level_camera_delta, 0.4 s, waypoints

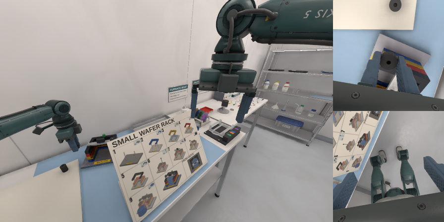R 136 145 271, 0 100 0, 98 0 -21, 110. L -441 393 412, 0 100 0, -42 0 91, 26. Base. Camera 521, 0 44 90, 100 0 0

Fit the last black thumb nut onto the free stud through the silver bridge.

R500500500 L521480548500433501474 B500500500
